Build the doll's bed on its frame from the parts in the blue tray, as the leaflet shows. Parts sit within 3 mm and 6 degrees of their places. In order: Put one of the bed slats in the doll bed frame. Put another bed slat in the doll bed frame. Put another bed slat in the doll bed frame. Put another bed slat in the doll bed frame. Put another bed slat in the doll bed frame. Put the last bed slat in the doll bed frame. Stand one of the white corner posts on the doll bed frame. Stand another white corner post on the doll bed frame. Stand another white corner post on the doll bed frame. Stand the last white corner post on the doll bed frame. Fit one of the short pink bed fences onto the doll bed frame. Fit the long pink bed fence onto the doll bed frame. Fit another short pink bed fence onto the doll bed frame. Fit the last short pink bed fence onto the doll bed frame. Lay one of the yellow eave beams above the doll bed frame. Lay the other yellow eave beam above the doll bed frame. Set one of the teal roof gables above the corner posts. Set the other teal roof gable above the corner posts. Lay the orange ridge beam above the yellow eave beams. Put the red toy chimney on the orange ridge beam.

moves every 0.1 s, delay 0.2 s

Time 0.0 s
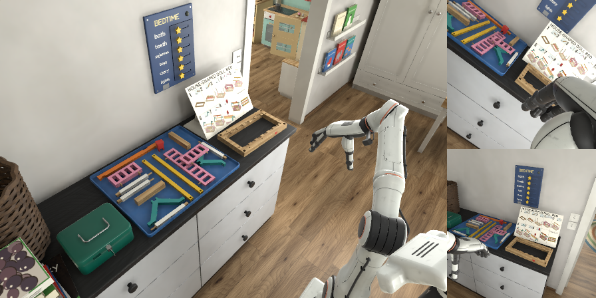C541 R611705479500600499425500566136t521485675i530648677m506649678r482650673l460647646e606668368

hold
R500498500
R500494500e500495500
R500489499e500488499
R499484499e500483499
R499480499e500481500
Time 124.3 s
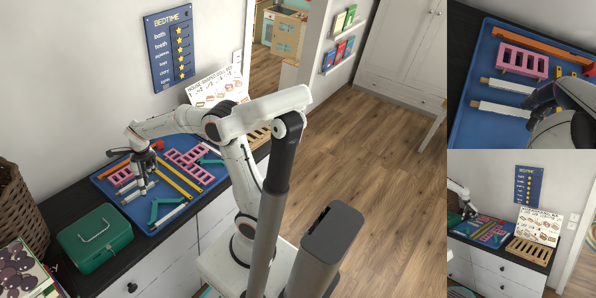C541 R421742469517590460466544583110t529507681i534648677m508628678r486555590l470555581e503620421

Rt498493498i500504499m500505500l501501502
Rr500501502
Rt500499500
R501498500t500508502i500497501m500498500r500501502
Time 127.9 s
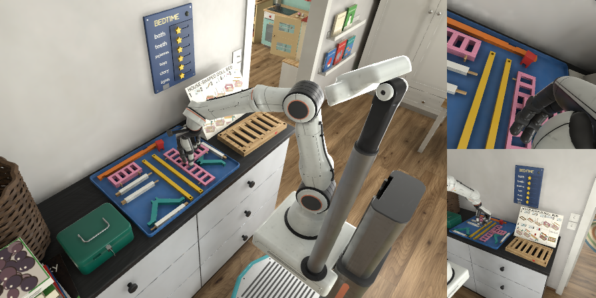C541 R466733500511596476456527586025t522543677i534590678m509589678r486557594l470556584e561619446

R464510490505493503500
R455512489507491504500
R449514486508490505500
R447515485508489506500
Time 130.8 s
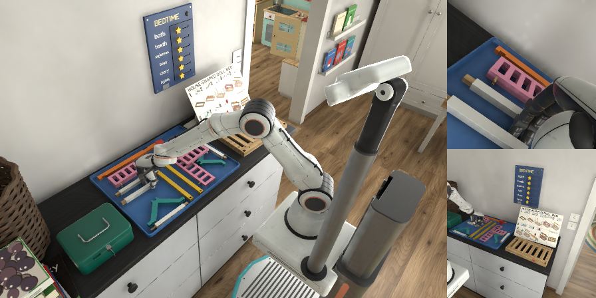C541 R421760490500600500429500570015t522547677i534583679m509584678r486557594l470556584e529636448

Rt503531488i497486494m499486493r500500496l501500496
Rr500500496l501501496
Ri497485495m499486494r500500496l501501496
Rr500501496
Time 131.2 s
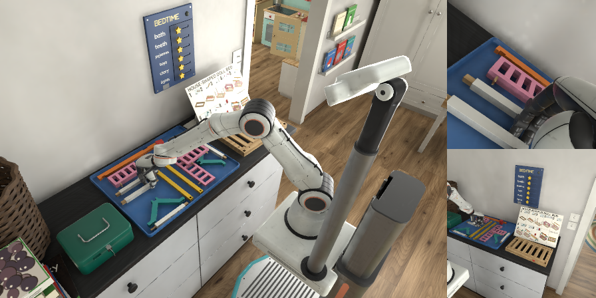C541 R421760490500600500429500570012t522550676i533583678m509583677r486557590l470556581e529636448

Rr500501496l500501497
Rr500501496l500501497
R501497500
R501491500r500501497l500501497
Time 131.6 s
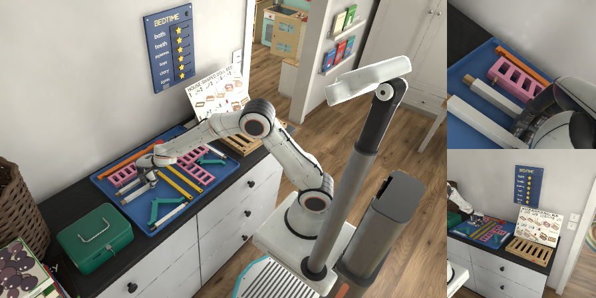C541 R421760490500600500429500570012t522550676i533583678m509583678r486558585l470557576e529636448

R501484500
R502479500r499502498l500501498
R502477500
R501481500
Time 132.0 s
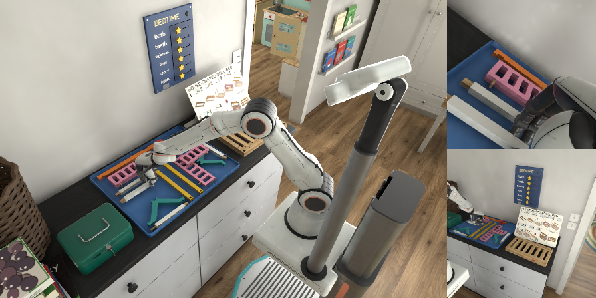C541 R421756490500600500429500570012t522550676i533583678m509583678r486559581l469559573e530635448

R501486500t503528490r500502499
R501493500
hold
hold
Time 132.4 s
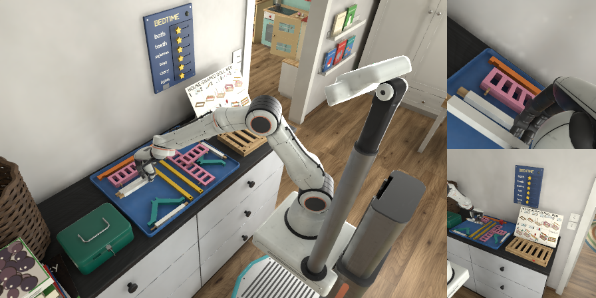C541 R421749490500600500429500570012t522550676i533583678m509583678r486561580l469559572e534632447

hold
R503496511501501499500
R505494523502503498500
R512495537504504498500
R520497544506505498500
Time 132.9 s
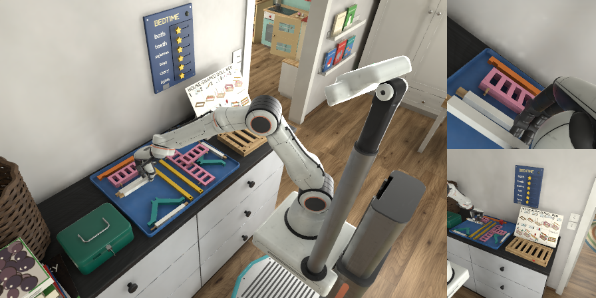C541 R421749492501600501429500571012t522550676i533583678m509583678r486561580l469559572e534633447

R530492546508505499500
R539486542510505498500
R545482536513505495500
R546481533516505492500
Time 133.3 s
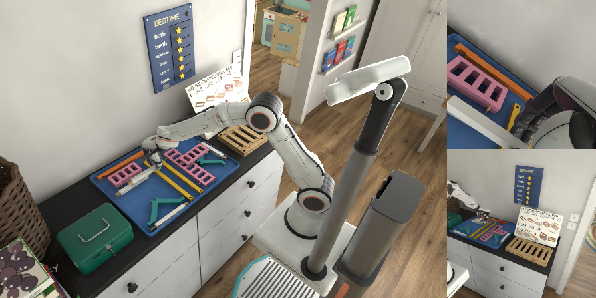C541 R429747510504600509434496575012t522550676i533583678m509583678r486561580l469559572e536632451

R543478531520505490500
R540475531523505487500
R534471531525504485500
R530469531526503484500
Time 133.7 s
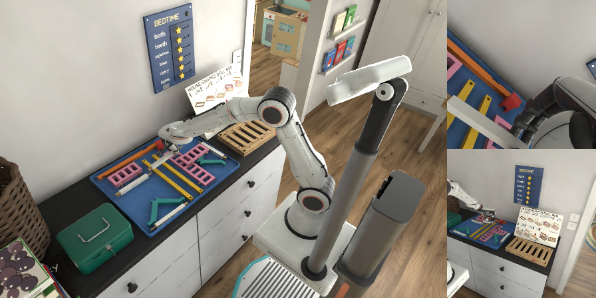C541 R449738527515594530439485578012t522550676i533583678m509583678r486561580l469559572e544627450

R528468531525502482500
R528470533523501479500
R532475537519501475500
R538481539514500473500
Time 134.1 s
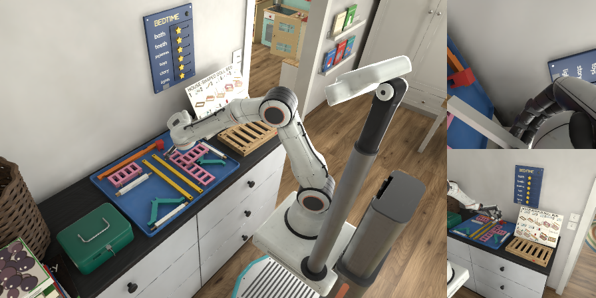C541 R463724542535572559437471572012t522550676i533583678m509583678r486561580l469559572e544626450

R543487539509500473500
R547491539507500473500
R544493538508501474500
R541494535509501476500
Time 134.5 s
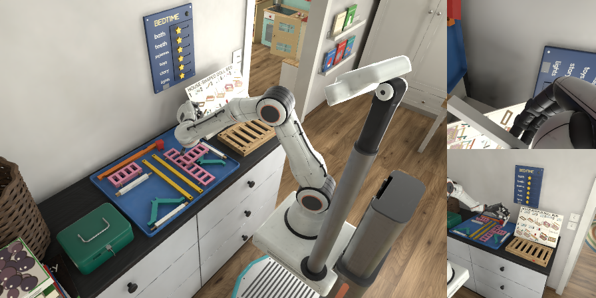C541 R480714560557541571428483567012t522550676i533583678m509583678r486561580l469559572e543628454

R530504525509501481500
R518514515509501487500
R507519506506500493500
R502517501503500498500
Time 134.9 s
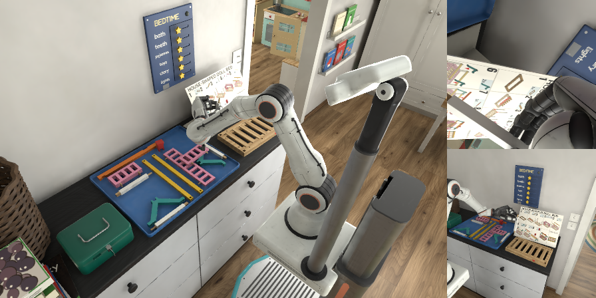C541 R497711575567511573426500568012t522550676i533583678m509583678r486561580l469559572e542631462

R502509499
hold
hold
hold
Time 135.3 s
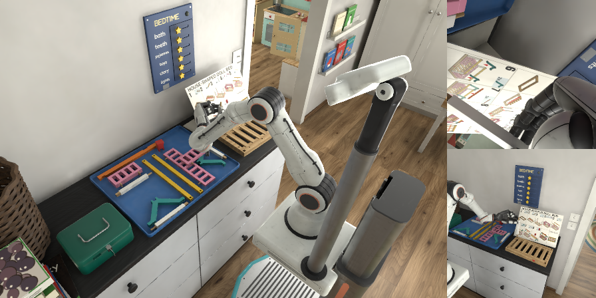C541 R498718576568502573427501568012t522550676i533583678m509583678r486561580l469559572e538636466

R501504499
R501507499500500499500
R500506499
hold
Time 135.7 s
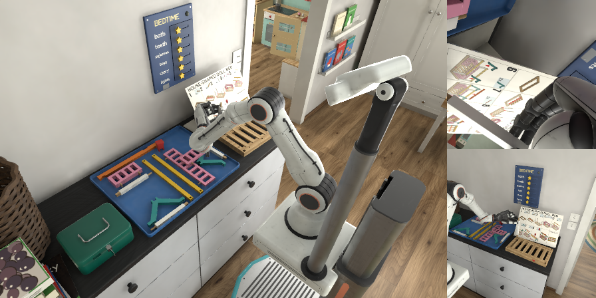C541 R499719576568503573427501568012t522550676i533583678m509583678r486561580l469559572e537636466

hold
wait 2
R502500499
R502501499
hold
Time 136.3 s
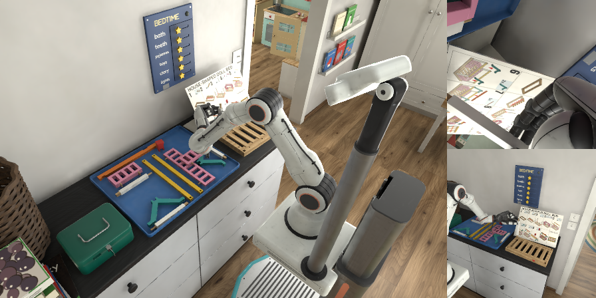C541 R498720576568502573427501568012t522550676i533583678m509583678r486561580l469559572e536637467

R501501499
hold
R501501500t502528489
R501501500
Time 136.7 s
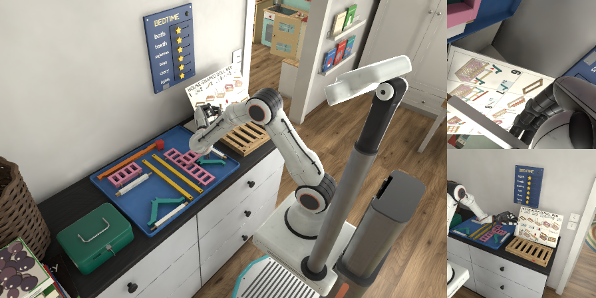C541 R499721576568502573427501568012t522550676i533583678m509583678r486561580l469559572e536638467

R501501500
R501501499
R501502499
R501504499
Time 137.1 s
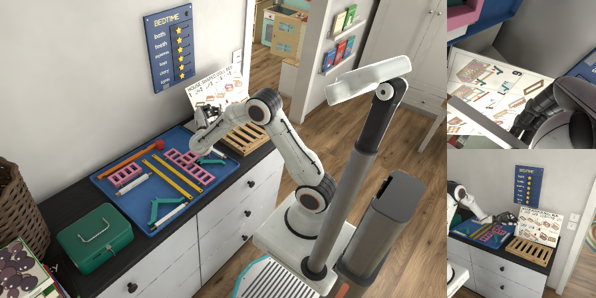C541 R498722576568502573427501568012t522550676i533583678m509583678r486561580l469559572e536638467

R501505500
R502505500
R502505500
R501505499
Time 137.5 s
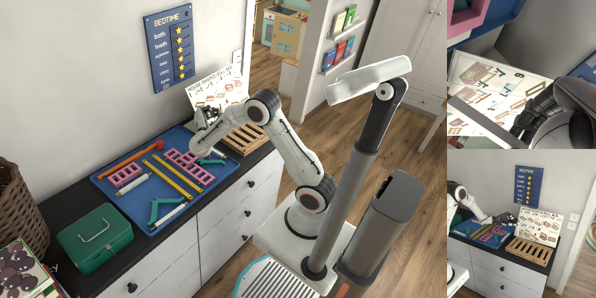C541 R498724576568502573426501568012t522550676i533583678m509583678r486561580l469559572e535639468

R501504499
hold
R501500500499499500500
hold
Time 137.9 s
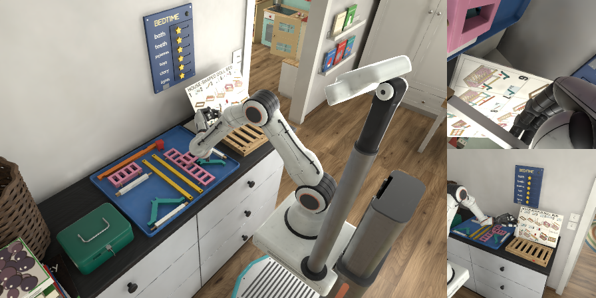C541 R498726576568502573427501568012t522550676i533583678m509583678r486561580l469559572e534640468

hold
Rt501518494i499490496m499491496
Rt500504499i500498499m500498499
Rt500499500i500501500m500501500
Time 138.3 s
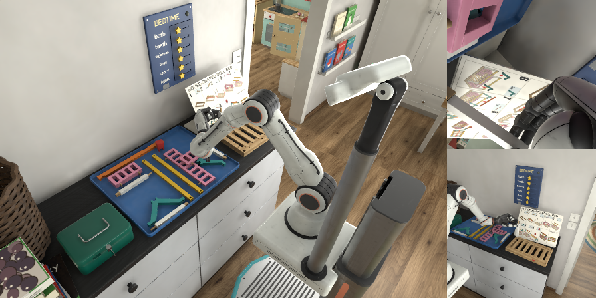C541 R498726576567502574426502567012t522550676i533583678m509583678r486561580l469559572e534640468

Rt500499500i499501500m500501500
Rt500499500i499502500m500502500
Rt500498500i500502500m500502500
Rt500496500i500505500m500505500r500499502l500499502
Rt500496500i501504500m500504500r500500505l501496504
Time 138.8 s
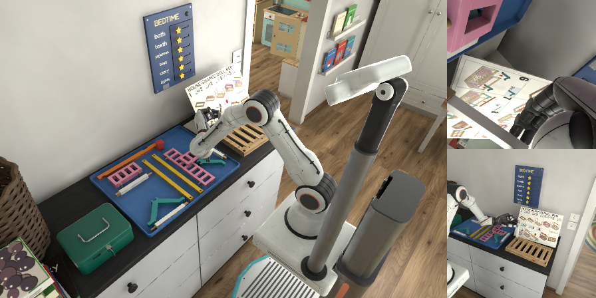C541 R498726576567502574426502567017t522547676i533586678m509585678r486561580l469559572e534640468

Rt500498500i501502500m500502500r500499506l501498507
Rr500495507l501499505
Rr500496506l501500503
Rr500499506l500500502
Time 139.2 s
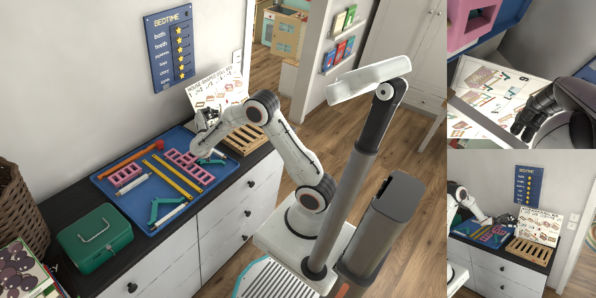C541 R498726576567502574426502567025t521544676i534590678m509590678r486561585l469556577e534640468

Rr500500503l500500502
Rr500500503l500500502
Rr500500502l501500502
Rl501500503
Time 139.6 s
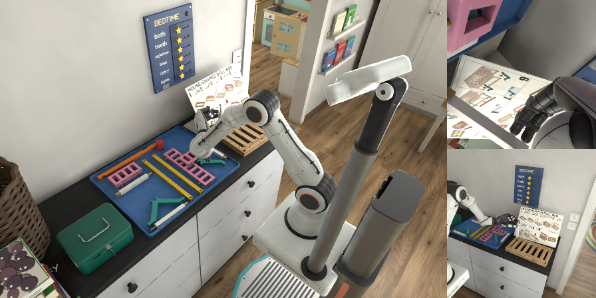C541 R498726576567502574426502567025t521544676i534590678m509590678r486557592l469556581e534640468

hold
R499498497
R492495490501501501500
R485492481501503503500
R484492475500507510500
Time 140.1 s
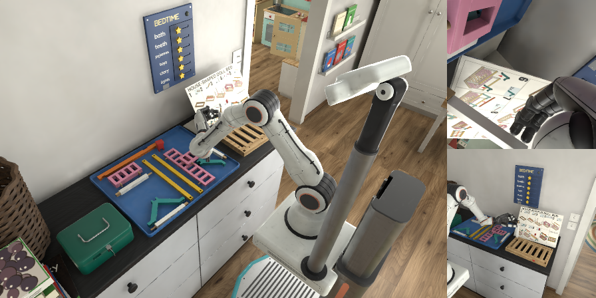C541 R498726575567502574426502567025t521544676i534590678m509590678r486557594l470556584e534640468

R487495474500512517500
R494500478500515521500
R499504482500516523500
R503505484500517524500
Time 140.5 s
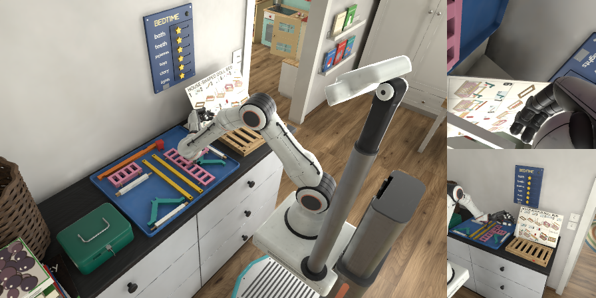C541 R492724564575515565436489576025t521544676i534590678m509590678r486557594l470556584e531640463

R503505485500517524500
R503505484500518524500
R504505485499518523500
R505505485499518522500
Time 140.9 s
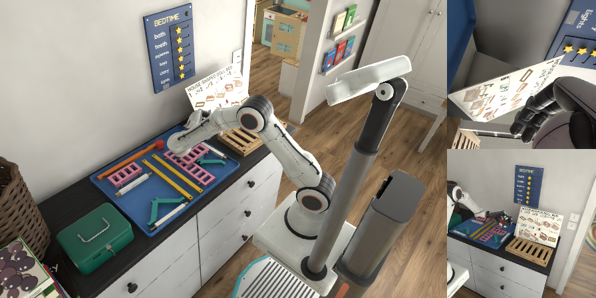C541 R492728556578543545465470589025t521544676i534590678m509590678r486557594l470556584e529641461

R505504485500518522500
R504505485500518522500
R504505485500519522500
R505506486499519521500
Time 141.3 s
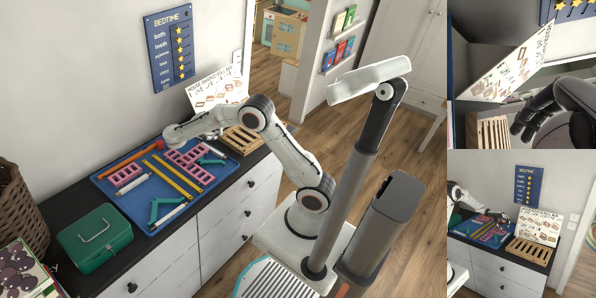C541 R493733548568569525501464593025t521544676i534590678m509590678r486557594l470556584e530640461

R504505486499518519500
R503504487499516517500
R503503490499514513500
R503502493499511510500
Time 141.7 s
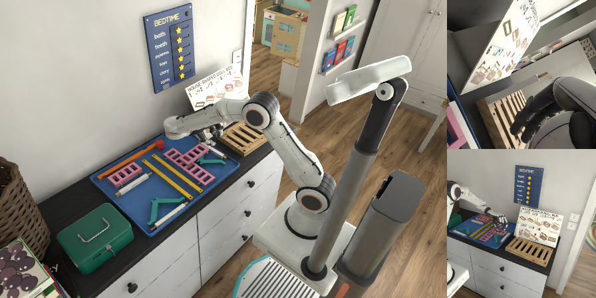C541 R494737541548587509537471588025t521544676i534590678m509589678r486557594l470556584e533637461

R502501495499507507500
R501499497
R501499499500501501500
hold
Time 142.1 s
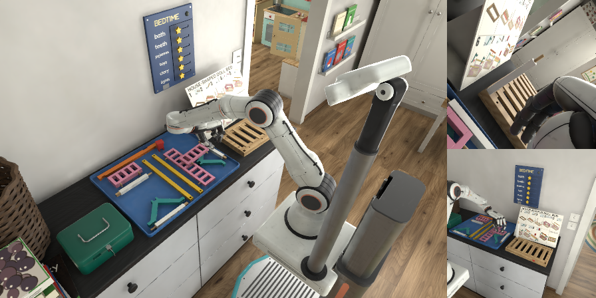C541 R493738538536593502552477582025t521544676i534590678m509589678r486557594l470556584e535635461

hold
Rt501500500i500502500
Rt528506500i502520502m501512504r500500503l500500501
Rt559536485i504563494m501539508r499504534l501497511
Rt566562463i504594472m499595490r493551573l493516548
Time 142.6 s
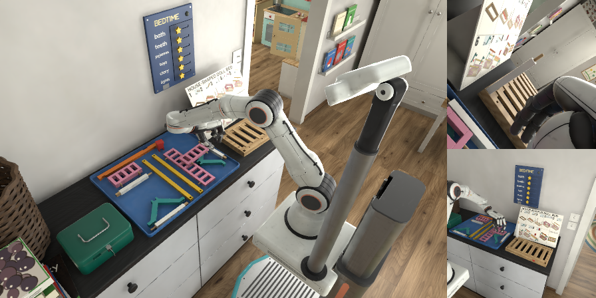C541 R493738538536593502553478582025t522544676i534590678m509590678r486557594l470556584e536635461

Rt538577444i501583460m497607465r489626553l479572560
Rt500568444i499541473r490632508l468608526
Rt484542465i499512489r497586470l478590488
R501499499t493513488i500505494m499505495r501516490l493539481
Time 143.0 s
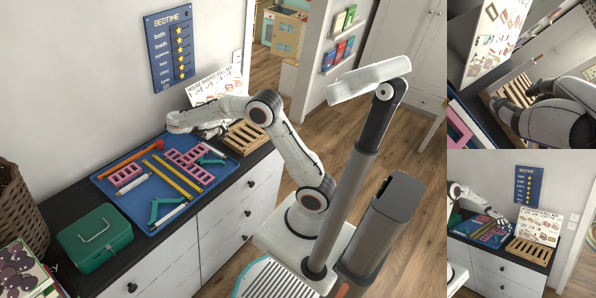C541 R493738538536593502553477582060t598605640i538687654m508686671r478617671l461578639e536635461

Rt498497505i502497503m499480516r502496503l502512490
Rt493486517i503483515m500410531r503446525l505488509
Rt479479523i503464527m501356488r508381500l514428518
Rt467474519i502470520m501379426r509374445l524389480
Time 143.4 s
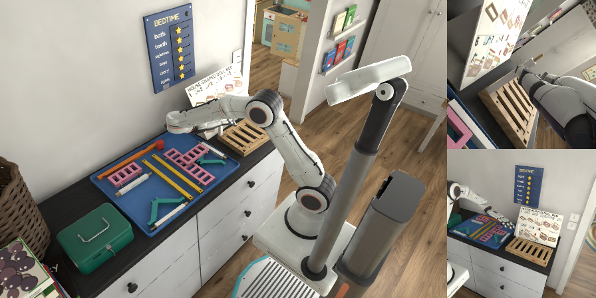C541 R493738538536593502553477582040t586642608i538700642m506708654r476692651l441667628e536635461

Rt471482509i501482510m501444421r506426415l521413441
Rt483490504i500488506r502482440l515469439
Rm500499490l504497473
Rt500498501m500501492r500500497l501500493
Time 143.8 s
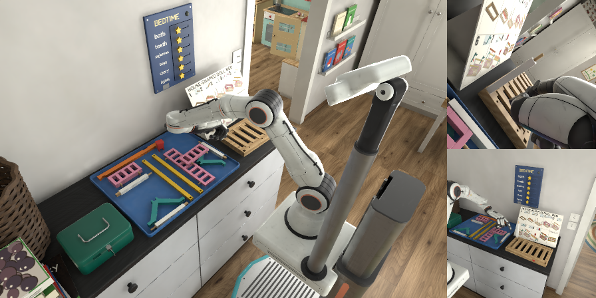C541 R493738537536593502553478582000t551615633i541664668m507556605r486553607l466555610e535635461

R501500499500501501500r500501497l501500497
R502501496500505505500t500499499
R503503492500510509500l500500497
R504505489499514513500l500500497
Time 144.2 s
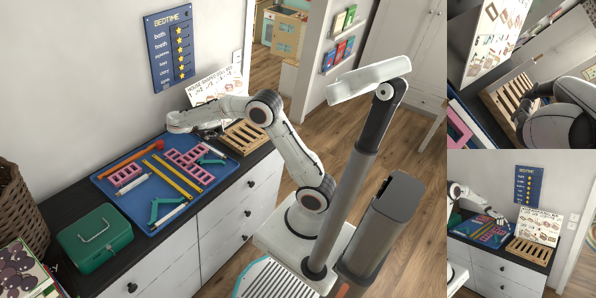C541 R493738537536593502553478582000t547612635i541656673m507557591r486553585l469553581e536635461

R504507486499517516500
R504506485499519517500
R503506484498520517500
R502507484498520517500
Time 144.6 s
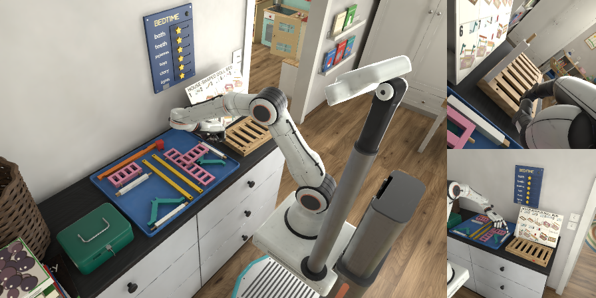C541 R493741533518598496571490569000t546611634i541656673m507557590r486554583l469553578e539632461

R502508486498519515500
R502509488498516512500
R502511490498513510500
R502512492499509507500
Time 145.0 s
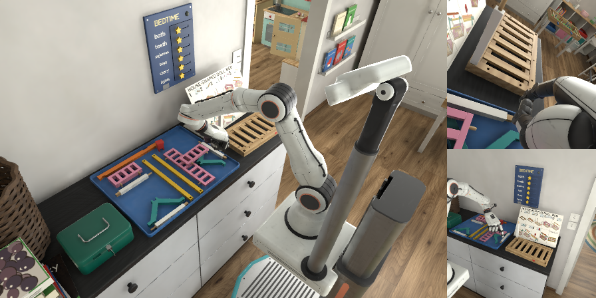C541 R492745526492599493589510545000t546611634i541656673m507557590r486554583l469553577e545628459

R502511495499505504500
R501506498
hold
R502499500500500500500
